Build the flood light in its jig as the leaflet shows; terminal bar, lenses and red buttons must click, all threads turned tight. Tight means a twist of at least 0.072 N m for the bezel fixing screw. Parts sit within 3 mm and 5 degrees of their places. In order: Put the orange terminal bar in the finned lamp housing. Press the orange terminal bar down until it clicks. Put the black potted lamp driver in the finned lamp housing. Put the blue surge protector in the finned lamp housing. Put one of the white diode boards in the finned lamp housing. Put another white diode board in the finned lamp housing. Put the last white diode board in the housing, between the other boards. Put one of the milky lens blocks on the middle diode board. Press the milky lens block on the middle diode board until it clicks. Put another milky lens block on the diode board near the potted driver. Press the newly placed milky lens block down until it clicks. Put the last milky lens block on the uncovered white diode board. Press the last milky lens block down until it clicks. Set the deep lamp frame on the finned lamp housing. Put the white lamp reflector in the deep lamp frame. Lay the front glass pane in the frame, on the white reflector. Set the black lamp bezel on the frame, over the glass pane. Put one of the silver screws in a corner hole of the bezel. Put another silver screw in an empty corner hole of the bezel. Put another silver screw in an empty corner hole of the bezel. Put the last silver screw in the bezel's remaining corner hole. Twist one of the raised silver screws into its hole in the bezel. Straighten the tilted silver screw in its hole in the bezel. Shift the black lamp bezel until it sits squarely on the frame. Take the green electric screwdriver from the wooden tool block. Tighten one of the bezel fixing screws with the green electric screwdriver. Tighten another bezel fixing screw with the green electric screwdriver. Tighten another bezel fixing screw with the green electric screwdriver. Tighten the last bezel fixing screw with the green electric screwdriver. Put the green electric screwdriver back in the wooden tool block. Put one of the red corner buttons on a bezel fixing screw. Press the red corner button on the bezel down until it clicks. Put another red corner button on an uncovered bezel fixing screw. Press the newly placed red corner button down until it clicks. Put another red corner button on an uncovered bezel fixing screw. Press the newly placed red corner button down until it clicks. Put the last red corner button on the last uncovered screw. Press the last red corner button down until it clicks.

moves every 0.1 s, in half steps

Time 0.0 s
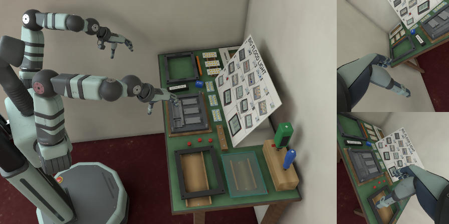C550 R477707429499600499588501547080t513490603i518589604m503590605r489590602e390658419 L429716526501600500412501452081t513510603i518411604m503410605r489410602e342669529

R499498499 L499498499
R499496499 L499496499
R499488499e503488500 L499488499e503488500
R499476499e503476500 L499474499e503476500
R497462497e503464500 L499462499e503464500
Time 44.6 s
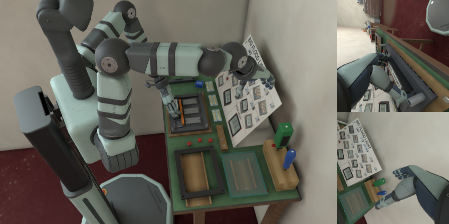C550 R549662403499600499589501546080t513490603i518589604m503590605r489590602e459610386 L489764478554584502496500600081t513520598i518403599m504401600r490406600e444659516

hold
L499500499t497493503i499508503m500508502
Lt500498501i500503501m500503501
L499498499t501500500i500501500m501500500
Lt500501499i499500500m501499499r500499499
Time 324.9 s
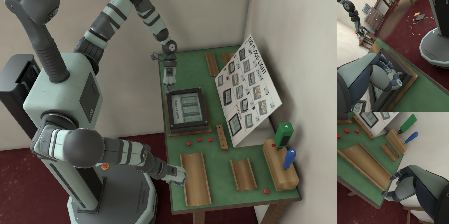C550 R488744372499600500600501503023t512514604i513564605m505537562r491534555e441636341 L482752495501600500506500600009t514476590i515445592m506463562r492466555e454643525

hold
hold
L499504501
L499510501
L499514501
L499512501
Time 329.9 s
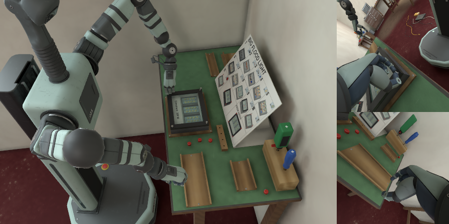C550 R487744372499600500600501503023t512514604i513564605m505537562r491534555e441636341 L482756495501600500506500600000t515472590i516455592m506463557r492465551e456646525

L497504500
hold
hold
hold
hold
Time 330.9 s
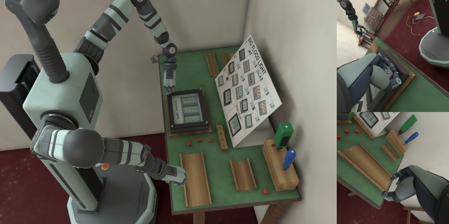C550 R488744372499600500600501503023t512514604i513564605m505537562r491534555e441636341 L482757495501600500506500600000t515472590i516455592m506463557r492465551e456646525

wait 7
Li500501499
Lt500499500
Lt500501500i500499500
hold
Lt500501500i500499500
Lt500502500i500498500
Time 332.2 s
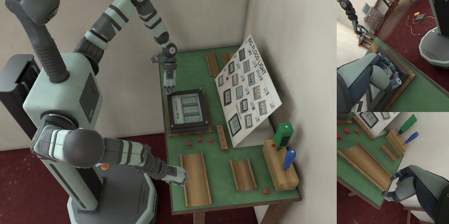C550 R488744372499600500600501503023t512514604i513564605m505537562r491534555e441636341 L482757495501600500506500600002t515473590i516454592m506463557r492465551e456646525

L497498500t500504500i500497500
Lt500507500i499492500m500500501r500500501
Lt500504500i499492500m500500503r500501503
Lt500501500i499494500m500500504
Lt500498500r500501503
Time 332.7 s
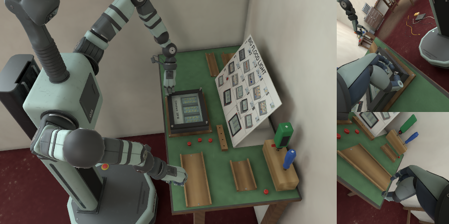C550 R488744372499600500600501503023t512514604i513564605m505537562r491534555e441636341 L481757495501600500506500600011t515478590i515446592m506463560r492466553e456646526

L499500499r500500502
L499502499m500500501
Lt500499500
L497498500
L497496500
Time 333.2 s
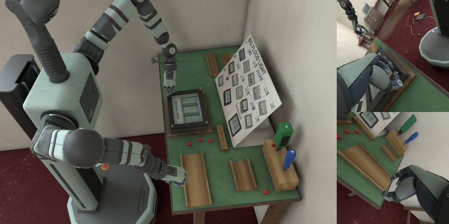C550 R488744372499600500600501503023t512514604i513564605m505537562r491534555e441636341 L482757495501600500506500600010t515476590i515445592m506463562r492466555e456646526

L499492499
L499488499
L497484500
L497482500
L497484500
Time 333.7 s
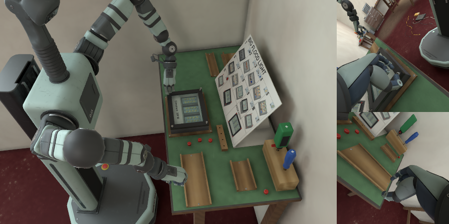C550 R488744372499600500600501503023t512514604i513564605m505537562r491534555e441636341 L481754495501600500506500600009t515476590i515445592m506463562r492466555e455644525

L499490499
hold
L499498499
hold
hold
L498500504
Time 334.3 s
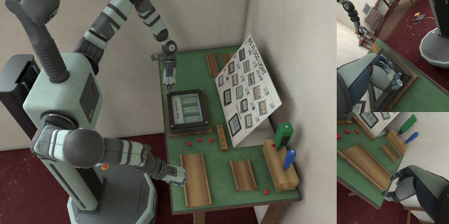C550 R488744372499600500600501503023t512514604i513564605m505537562r491534555e441636341 L482753495501600500506500600009t515476590i515445592m506463562r492466555e454643525

L500504506
L498506504500502500500
L499508501
L497510500
L497510500
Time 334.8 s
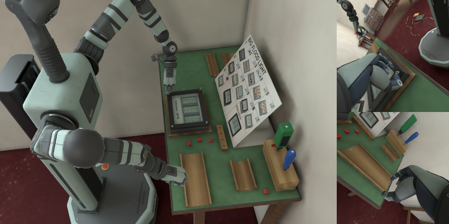C550 R488744372499600500600501503023t512514604i513564605m505537562r491534555e441636341 L482755496501600500507500600009t515476590i515445592m506463562r492466555e455645525

L497510500
L499508499
hold
L499502499
hold
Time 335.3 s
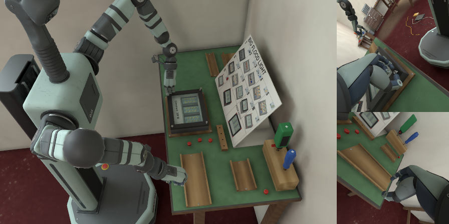C550 R488744372499600500600501503023t512514604i513564605m505537562r491534555e441636341 L482757496501600500507500600009t515476590i515445592m506463562r492466555e456646525

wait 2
Lt500497500i500504500
Lt500496500i500505500
Lt500496500i500505500
Li500505500
Lt500498500i501505500
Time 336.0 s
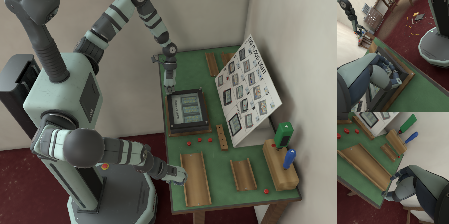C550 R488744372499600500600501503023t512514604i513564605m505537562r491534555e441636341 L482757496501600500507500600003t515472590i515450592m506463562r492466555e456647525

Li501505500
Lt500497500
Lt500500499i500501499
Lt500498498i500503497m500500498r500500498
L499500501t500498498m500500497
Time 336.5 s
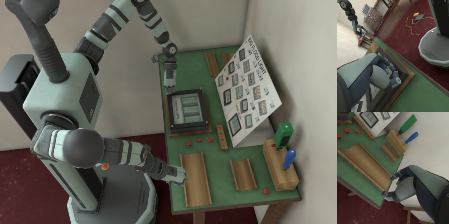C550 R487744372499600500600501503023t512514604i513564605m505537562r491534555e441636341 L482757496501600500507500600000t515471590i516454591m506463562r492466555e456646525

Lt501496499i501504499r500500497
Lm500500497
Lr500500498
L497500500t500496498m500500497r500500498
Lr500500498
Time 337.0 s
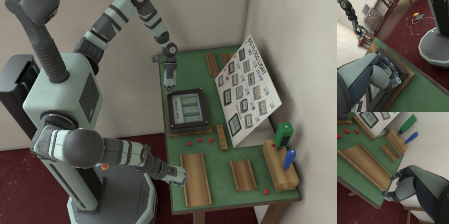C550 R487744372499600500600501503023t512514604i513564605m505537562r491534555e441636341 L482757496501600500507500600000t515471590i516455592m506463557r492466551e456646525

hold
Lm500499498r500499498
hold
L499500499
L497498497
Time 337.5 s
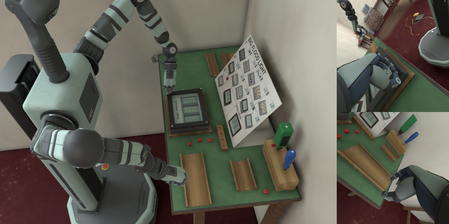C550 R487744372499600500600501503023t512514604i513564605m505537562r491534555e441636341 L482757496501600500507500600000t514471590i516455592m506462555r492465549e456646525

L499496496
L500496494
L499496493
L498496494t501498499i500502498r500499500
Lm500501501
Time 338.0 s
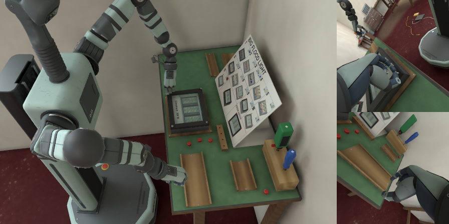C550 R488744373499600500600501503023t512514604i513564605m505537562r491534555e441636341 L482756495501600500507500600000t514471590i516454593m506462554r492465549e456646525

Lm500501502r500500501
Lt501498500
hold
L499498499
hold
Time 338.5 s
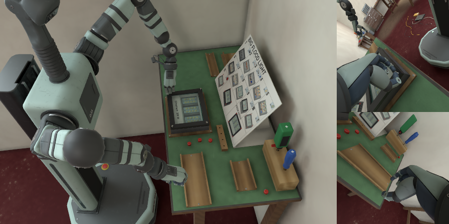C550 R488744373499600500600501503023t512514604i513564605m505537562r491534555e441636341 L482756495501600500507500600000t515471590i516454592m506463556r492465550e456646525

hold
hold
L499496499
hold
L497494497
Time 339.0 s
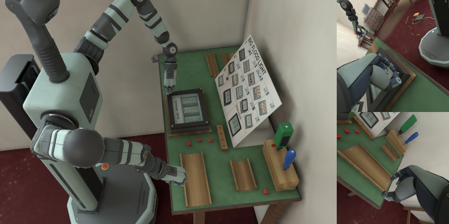C550 R488744373499600500600501503023t512514604i513564605m505537562r491534555e441636341 L482756495501600500507500600000t515471590i516454592m506463556r492465550e456646525

hold
L497496497
L497498497
hold
L497498497i500503499m500500501r500500501
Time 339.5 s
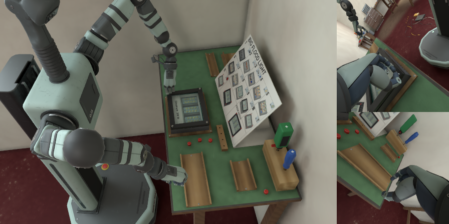C550 R488744372499600500600501503023t512514604i513564605m505537562r491534555e441636341 L482755495501600500507500600000t516471591i516454592m506463556r492465550e456645525

hold
hold
hold
hold
hold
